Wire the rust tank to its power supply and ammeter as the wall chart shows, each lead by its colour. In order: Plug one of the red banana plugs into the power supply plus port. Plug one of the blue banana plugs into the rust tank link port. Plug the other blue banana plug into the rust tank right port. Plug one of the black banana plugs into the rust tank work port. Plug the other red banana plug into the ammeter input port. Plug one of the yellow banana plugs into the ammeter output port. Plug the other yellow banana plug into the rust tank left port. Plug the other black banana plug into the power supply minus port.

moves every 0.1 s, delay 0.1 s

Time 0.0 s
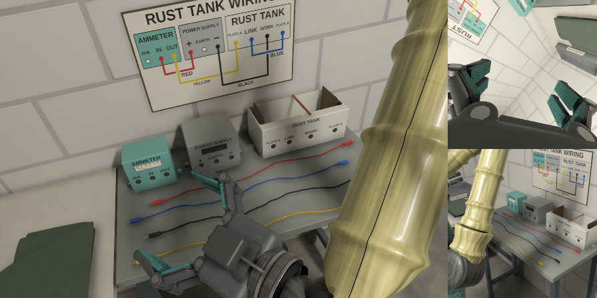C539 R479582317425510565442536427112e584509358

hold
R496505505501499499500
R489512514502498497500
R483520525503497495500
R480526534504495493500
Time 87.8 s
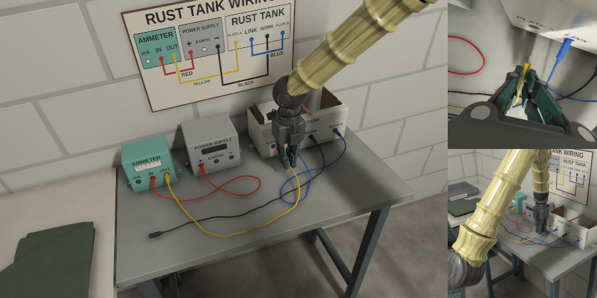C539 R535659422500600499597500526010e606515378

hold
hold
hold
hold
R493500510
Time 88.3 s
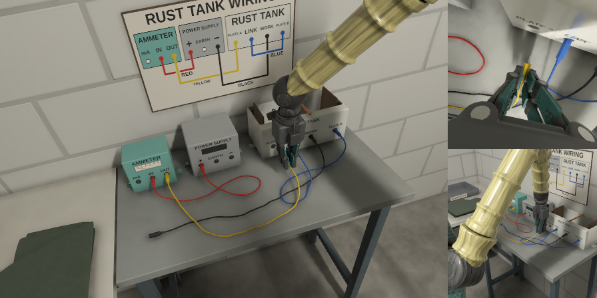C539 R535660423500600499597500526010e606515378

R487500519
R487500520
R491500517
R494499514
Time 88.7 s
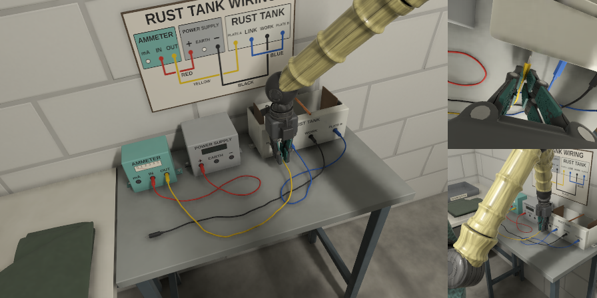C539 R531660430501600499597500526010e604518381

R496500513
R496500513
R496500513501500500500
R496500512
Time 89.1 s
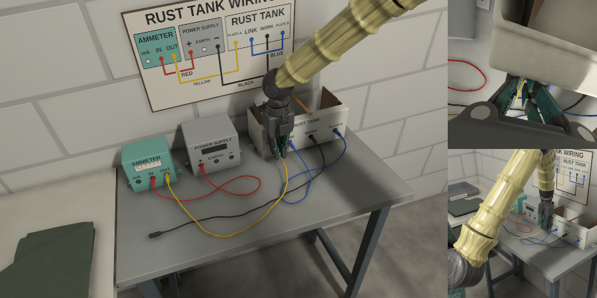C539 R530660434501600498597500526010e603521384

hold
hold
R499500503
R500500500
R500500499
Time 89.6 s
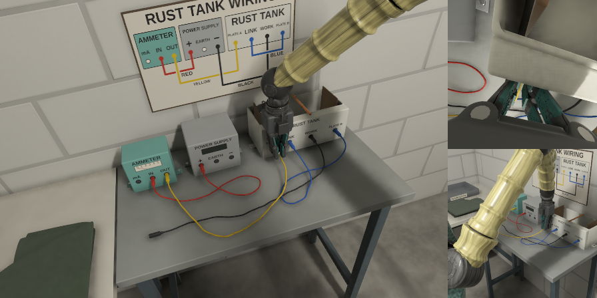C539 R530660435501600498597499526010e603522384

hold
hold
hold
hold
R500499499e503501501
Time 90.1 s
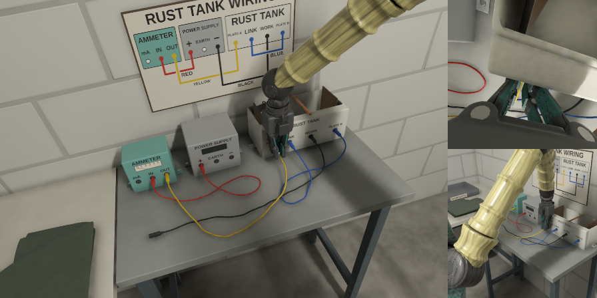C539 R530660435501600499597500526010e602521383

hold
hold
hold
R500499499500500500514
